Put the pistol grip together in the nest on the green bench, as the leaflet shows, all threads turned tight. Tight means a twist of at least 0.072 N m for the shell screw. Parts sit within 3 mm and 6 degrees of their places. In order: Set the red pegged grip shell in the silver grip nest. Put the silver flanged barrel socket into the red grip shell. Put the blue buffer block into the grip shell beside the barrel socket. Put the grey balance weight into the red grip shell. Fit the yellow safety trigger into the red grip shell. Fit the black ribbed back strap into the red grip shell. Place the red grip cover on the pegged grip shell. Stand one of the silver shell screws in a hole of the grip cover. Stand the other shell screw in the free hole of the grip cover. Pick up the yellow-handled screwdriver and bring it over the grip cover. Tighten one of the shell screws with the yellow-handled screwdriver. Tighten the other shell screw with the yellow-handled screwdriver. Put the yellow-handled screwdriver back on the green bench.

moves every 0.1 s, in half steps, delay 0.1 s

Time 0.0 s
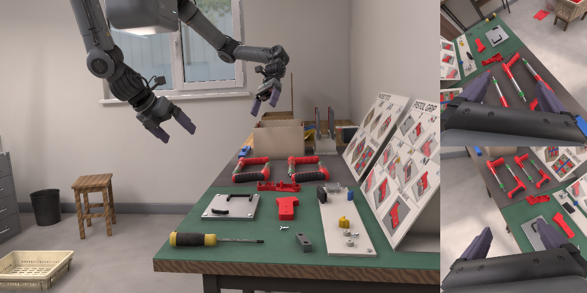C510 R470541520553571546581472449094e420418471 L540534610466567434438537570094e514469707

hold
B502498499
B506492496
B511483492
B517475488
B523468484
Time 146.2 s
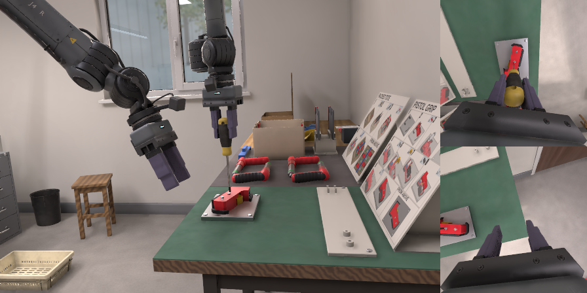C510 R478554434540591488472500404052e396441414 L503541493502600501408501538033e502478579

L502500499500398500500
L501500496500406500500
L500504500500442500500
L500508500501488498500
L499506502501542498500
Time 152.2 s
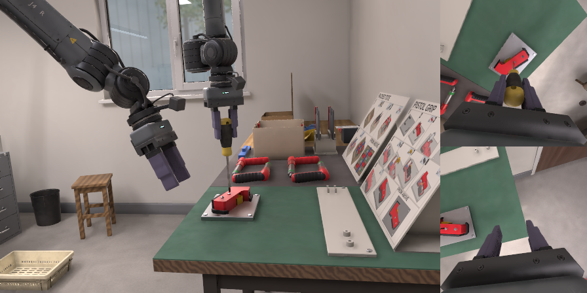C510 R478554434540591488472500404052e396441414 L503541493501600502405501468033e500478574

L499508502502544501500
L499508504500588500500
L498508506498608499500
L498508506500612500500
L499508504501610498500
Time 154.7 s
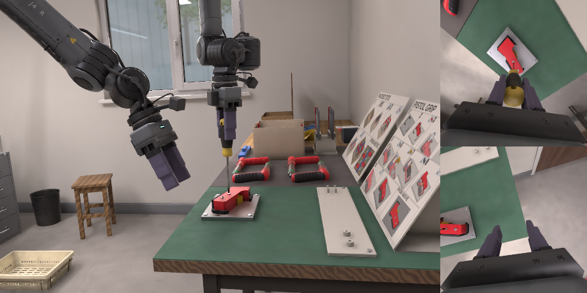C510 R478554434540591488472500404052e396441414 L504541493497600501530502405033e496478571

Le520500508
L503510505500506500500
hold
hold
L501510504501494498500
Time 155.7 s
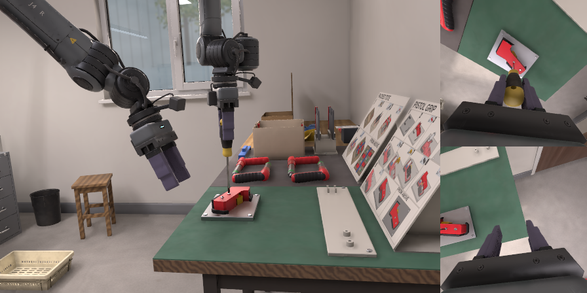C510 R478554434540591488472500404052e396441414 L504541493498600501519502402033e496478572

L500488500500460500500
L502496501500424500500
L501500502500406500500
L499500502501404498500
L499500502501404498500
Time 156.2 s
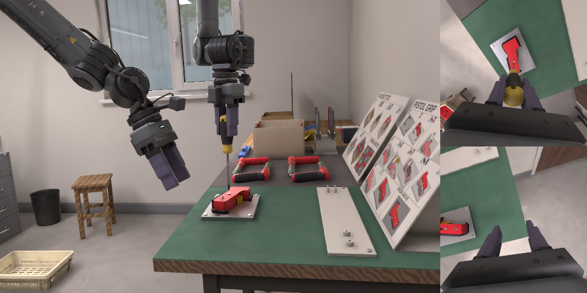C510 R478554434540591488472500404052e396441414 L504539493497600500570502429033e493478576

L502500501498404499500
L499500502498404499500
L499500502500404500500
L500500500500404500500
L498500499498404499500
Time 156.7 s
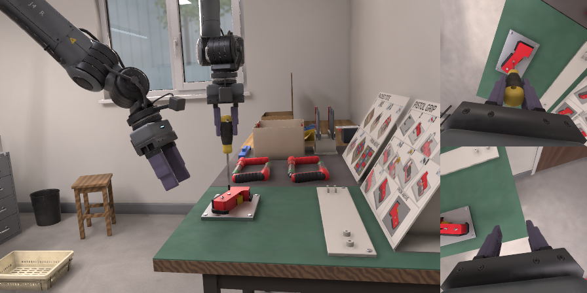C510 R478554434540591488472500404052e396441414 L504539494499600498599501514033e495478583

L498500501500404500500
L499500502500404500500
L498500499500404500500
L500500500500404500500
L500500500500404500500
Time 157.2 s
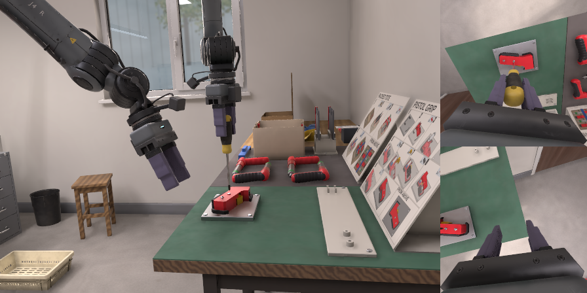C510 R478554434540591488472500404052e396441414 L503539494501600498548501588033e498478585

L498500499500404500500
L498500499500404500500
L499498498501410498500
L501498498501444498500
L500500500500482500500
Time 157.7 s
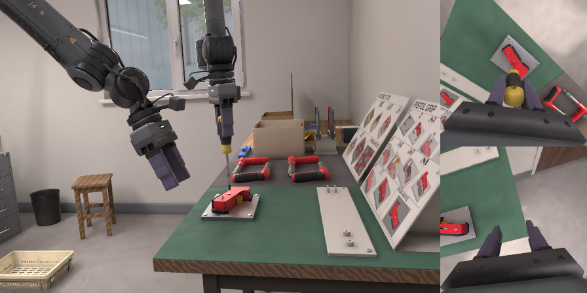C510 R478554434540591488472500404052e396441414 L503539494503600500464501593033e501478583

hold
L500500500
hold
L501504498501500502500
L501510498501500504500
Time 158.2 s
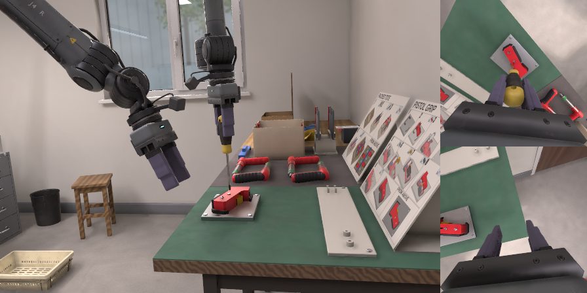C510 R478554434540591488472500404052e396441414 L503539494502600500461501592033e501478583

L498512499
L499510502500506500500
L502506501500542500500
L502502499500582500500
L500500500500598500500
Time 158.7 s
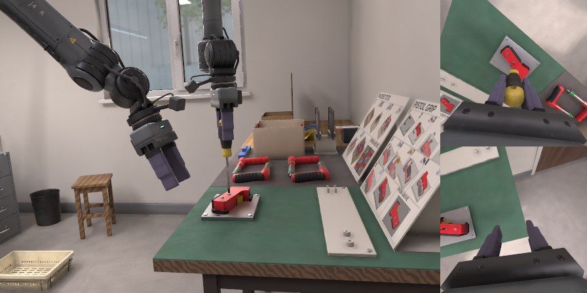C510 R478554434540591488472500404052e396441414 L503542494500600500483500599033e498478583

L500500500500600500500
L500500500500600500500
L500500500500600500500
L500500500500600500500
L502500501500600500500
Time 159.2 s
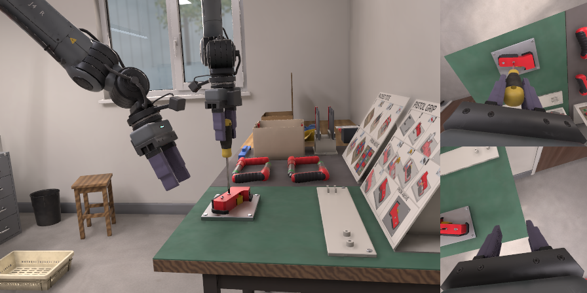C510 R478554434540591488472500404052e396441414 L503542493500600500571500570033e498478584

L500500500500600500500
L502500501500600500500
L500500500501600498500
L500500500500600500500e506502479
L501500498500600500500
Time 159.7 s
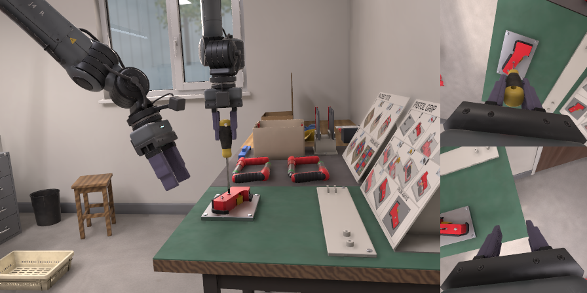C510 R478554434540591488472500404052e396441414 L503542493500600500598500481033e497478582

L501500498501600498500
L500500500499602498500
L502500501498602499500
L500500500500602500500
L500500500501602498500e513502483
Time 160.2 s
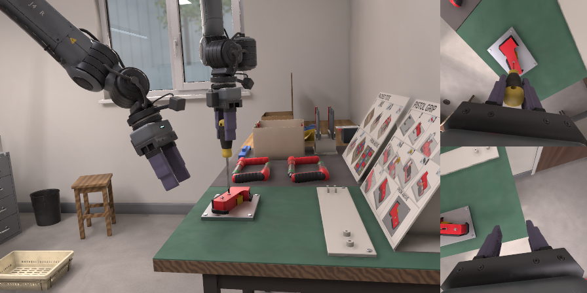C510 R478554434540591488472500404052e396441414 L503542493499600500541501409033e498478575

L500502500499604498500e512500495
L500502500498604499500e508500500
L500502500500604500500e508500500
L500502500500604500500e508500502
L500502500500604500500e506500502
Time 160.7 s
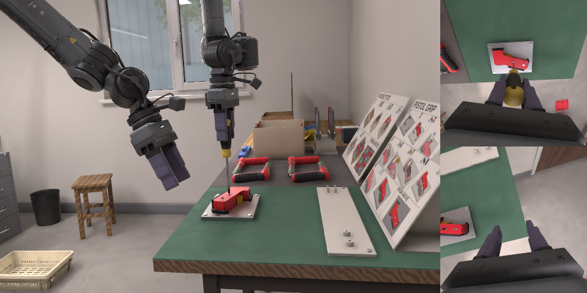C510 R478554434540591488472500404052e396441414 L503542493500600501449501414033e499478572

L500502500498606499500e510502503
L502502501500606500500e508500500
L500502500500606500500e510500501
L500502500500608500500e510500501
L499502502500600500500e508502500
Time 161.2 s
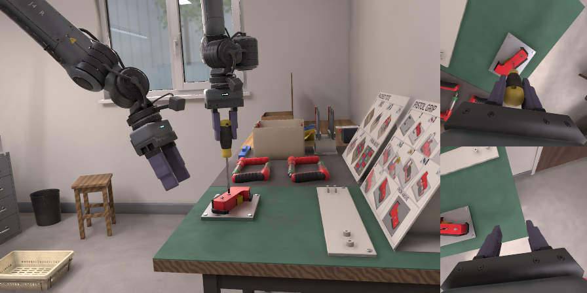C510 R478554434540591488472500404052e396441414 L503542493500600501400500491033e500478573

L499502502500566500500
hold
L500502500500508500500
hold
hold
L499502502500494500500
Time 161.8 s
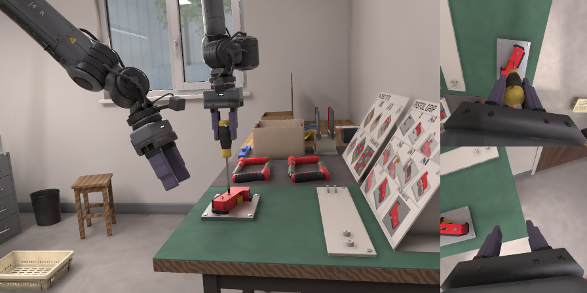C510 R478554434540591488472500404052e396441414 L503542493500600501404500528033e500478572

L499500502500488500500
L500496500500490500500
L500490500
L498484499
L499480498
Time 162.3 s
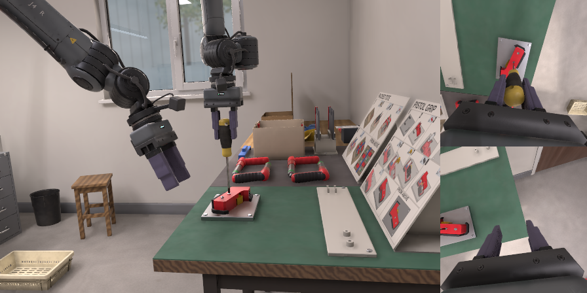C510 R478554434540591488472500404052e396441414 L503541493500600500403500523033e499478573

L495486490
L489494480
L485498468
L480500463
L484500470
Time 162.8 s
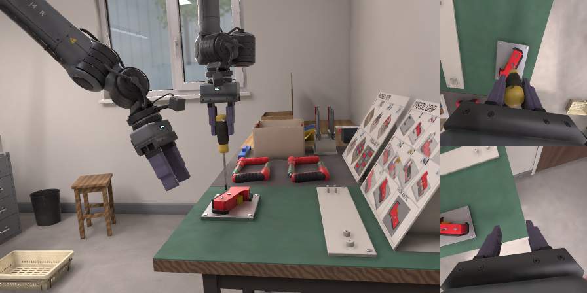C510 R478554434540591488472500404052e396441414 L501538489500600501403500522033e495478568

L489498480500492500500
L494498492500456500500
L499500498500418500500
L500500500500402500500
L500500500498398499500
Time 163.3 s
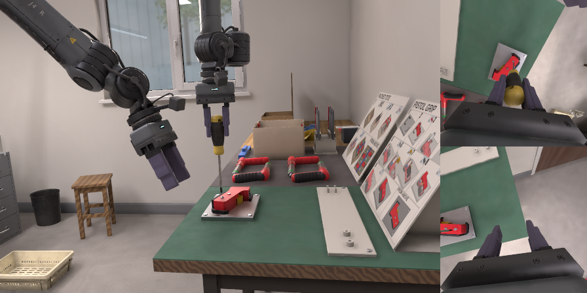C510 R478554434540591488472500404052e396441414 L498538484500600501401500489033e496478566

L500500500498398499500
L502500501500400500500
L500498500500400500500
L500498500501398498500
L502500501501398498500
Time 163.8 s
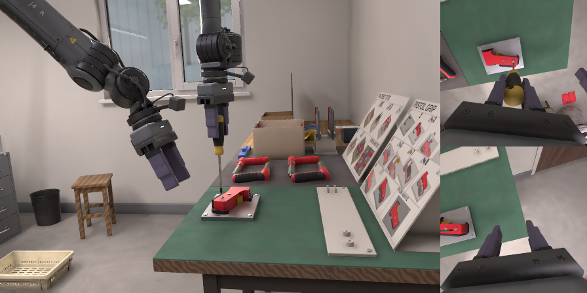C510 R478554434540591488472500404052e396441414 L498538484499600500453500412033e496478572

L502500501500400500500
L500500500500400500500
L500500500500398500500
L500500500500398500500
L500500500500398500500
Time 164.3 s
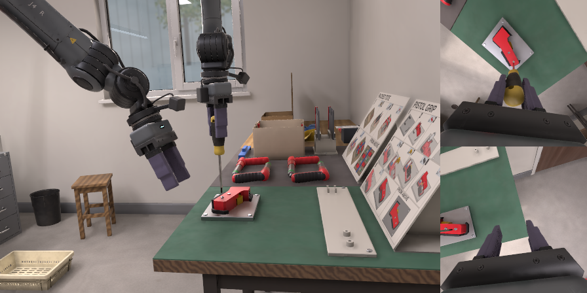C510 R478554434540591488472500404052e396441414 L498538484500600500547500412033e497478575

L500500500500400500500
L502498501500400500500
L500498500501398498500
L500500500501398498500
L500500500500400500500
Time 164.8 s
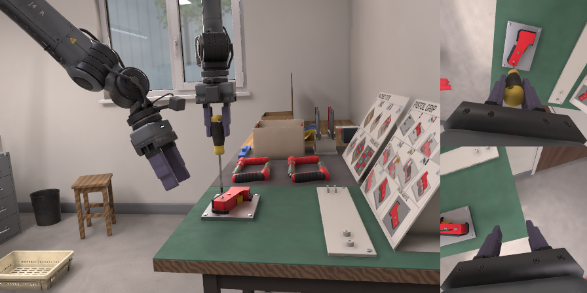C510 R478554434540591488472500404052e396441414 L498538485500600500600500490033e499478575

L499500502500400500500
L500500500500398500500e504500478
L500498500500398500500
L498498499500398500500
L500500500500398500500
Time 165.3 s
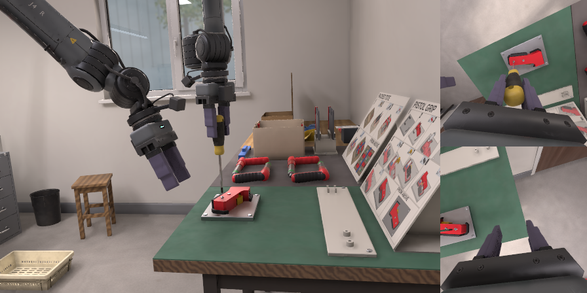C510 R478554434540591488472500404052e396441414 L498538485500600500563500577033e500478571

L500500500500400500500
L498500499500406500500
L500500500500442500500
hold
L500500500502498501500
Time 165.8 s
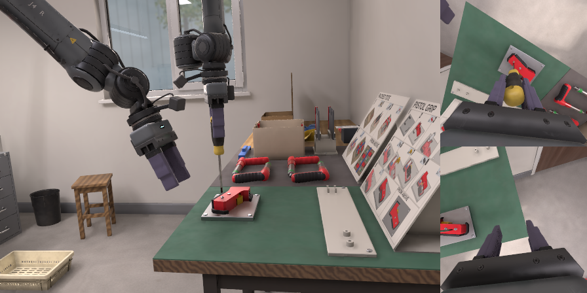C510 R478554434540591488472500404052e396441414 L498538485500600499485501599033e499478565

hold
L500500500500500500500
hold
L502506501
L502512499
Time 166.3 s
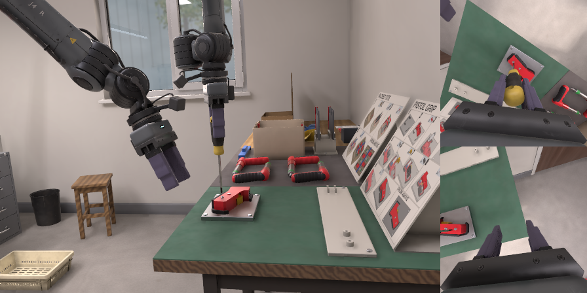C510 R478554434540591488472500404052e396441414 L498538485500600500484500599033e500478565

L500514500
L500512500500508500500
L500506500500544500500
L500502500500582500500
L502500501500598500500
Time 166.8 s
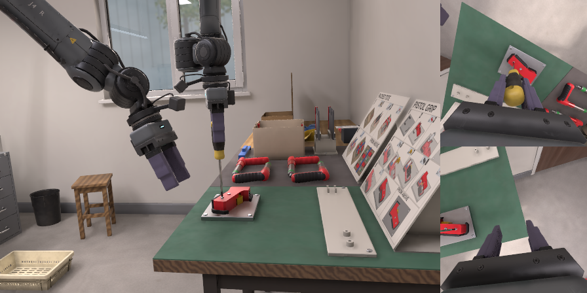C510 R478554434540591488472500404052e396441414 L498541485500600500498500600033e496478566

L500500500500602500500
L500500500501602498500
L500500500501602498500
L502500501500600500500
L502500501500600500500
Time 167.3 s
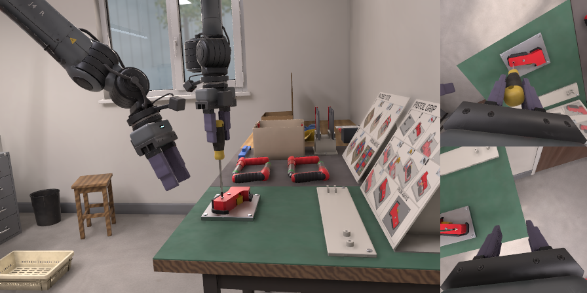C510 R478554434540591488472500404052e396441414 L498541485500600500582500558033e498478572

L500500500501602498500
L500500500501602498500
L502500501500602500500
L500500500500602500500
L500500500501600498500
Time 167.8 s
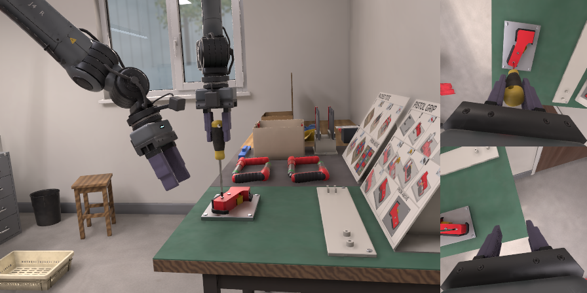C510 R478554434540591488472500404052e396441414 L499541485499600500593501464033e498478575

L500500500501602498500
L500500500500602500500
L500500500500594500500
L500500500501558498500
hold
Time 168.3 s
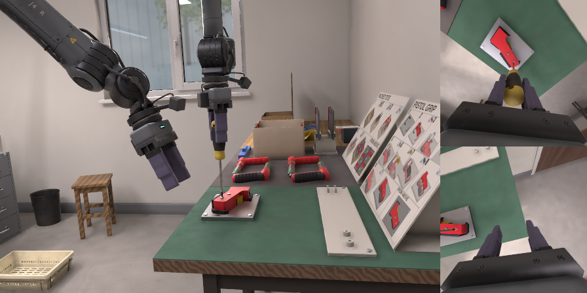C510 R478554434540591488472500404052e396441414 L498541485500600500525500403033e498478574

L502500501500502500500
hold
hold
L500496500501490498500
L500492500500476500500
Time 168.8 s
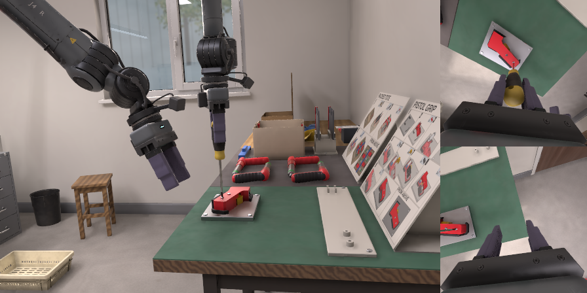C510 R478554434540591488472500404052e396441414 L498541485500600500516500401033e498478574

L502492501500446500500
L500496500500414500500
L500500500500400500500
L500500500500398500500
L500500500500400500500
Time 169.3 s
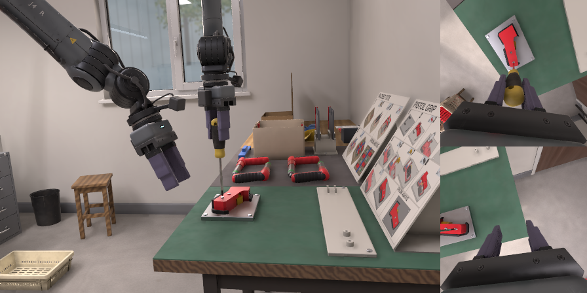C510 R478554434540591488472500404052e396441414 L499540485500600500569500428033e498478575

L500500500500400500500
L500500500500398500500
L500500500500398500500
L500498500500398500500
L498498499500398500500
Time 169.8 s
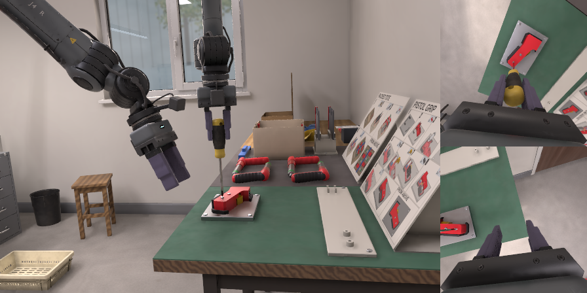C510 R478554434540591488472500404052e396441414 L499540485500600500598500518033e498478574

L498500499500400500500e501500477
L500500500500400500500
L500500500502398501500
L500500500502398501500
L501498498501398498500
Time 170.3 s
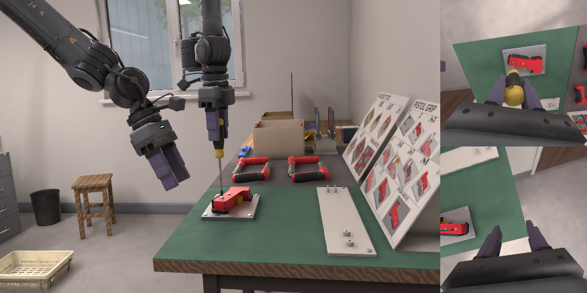C510 R478554434540591488472500404052e396441414 L498540485500600500540500592033e498478569

L498500499501406498500
L500506500500442500500
L500510500500488500500
L500506500500542500500
L502502501500584500500
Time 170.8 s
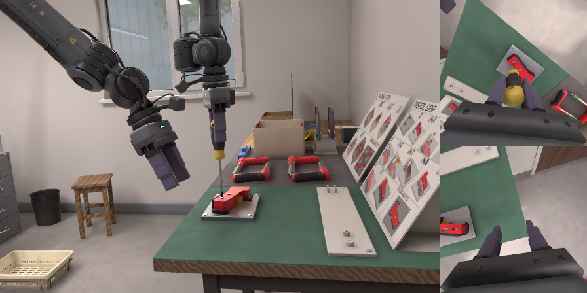C510 R477554434540591488472500404052e396441414 L498541485500600500478500598033e495478565

L501502502500602500500
L499502502501606498500
L500502500501604498500
L502502501501604498500
L502502501501604498500
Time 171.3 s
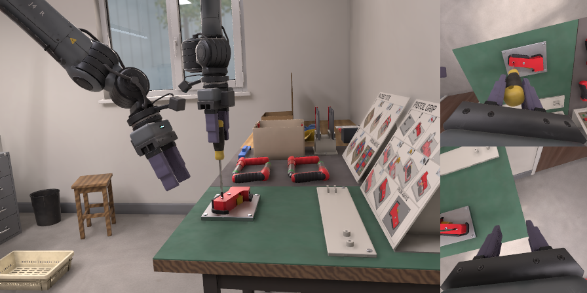C510 R478554434540591488472500404052e396441414 L498541485500600500564500577033e497478571

L502502501501604498500
L502502501501604498500
L502502501501602498500
L502502501501602498500
L500502500501604498500
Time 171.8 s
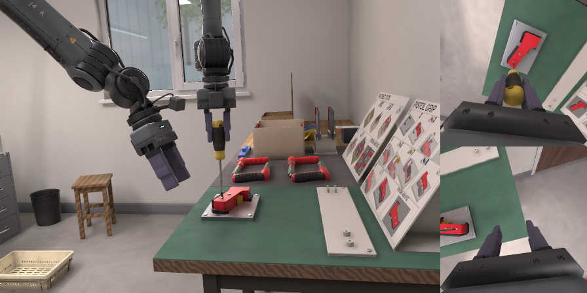C510 R478554434540591488472500404052e396441414 L499541485499600500599501488033e497478575

L500502500501604498500
L502502501501602498500
L500502500501602498500
L502502499500604500500
L502502499500604500500
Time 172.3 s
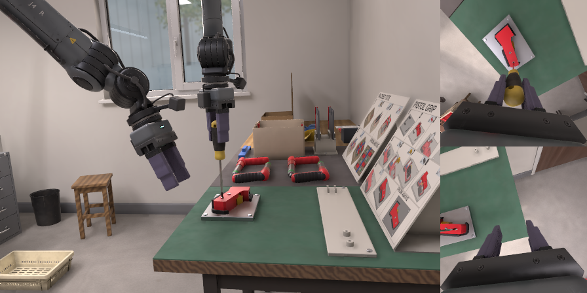C510 R478554434540591488472500404052e396441414 L498541485500600500544500410033e498478574

L500502500501602498500
L500502500501604498500
L500502500500604500500
L500502500500602500500
L500502500500602500500
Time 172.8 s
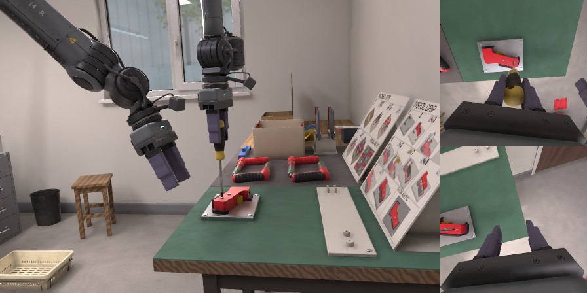C510 R478554434540591488472500404052e396441414 L499541484500600500448500415033e499478570

L500502500498604499500
L500502500498596499500e519496485
L498502499501558498500
L500502500501520498500
hold
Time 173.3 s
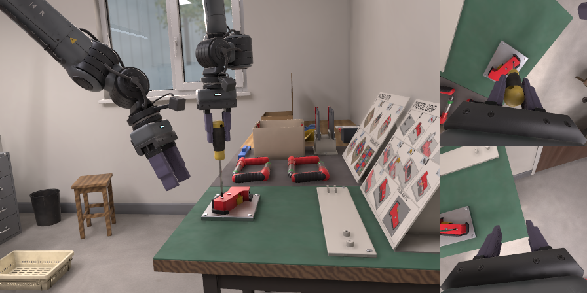C510 R478554434540591488472500404052e396441414 L498541484500600500401500483033e502477565

hold
L500496500500488500500
L500492500500474500500
L500492500500444500500
L501496498500412500500
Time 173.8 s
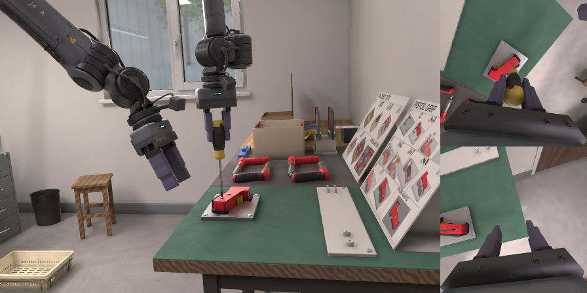C510 R478554434540591488472500404052e396441414 L498541485500600500403500476033e500478566

L500500500500398500500
L502500501501398498500
L501498498499398498500
L500500500498398499500
L499500502500400500500
